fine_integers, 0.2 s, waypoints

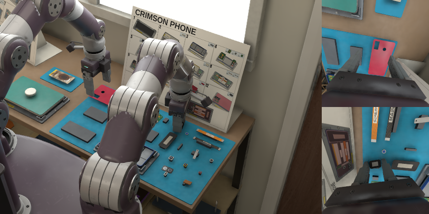R 558 -80 13, 1 0 -100, -97 -26 -1, 37. L 525 217 68, 0 0 -100, 100 -2 0, 78. Base. Camera -397 -586 1066, 63 38 -67, 52 -85 1
55809,-8031,1259,-24867,19079,-78,3700,52536,21671,6768,22439,21963,-15,7819,0,0,0

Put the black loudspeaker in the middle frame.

55911,-7992,1257,-24866,19079,-78,3400,52560,21663,6751,22442,21967,-15,7819,0,-2,0
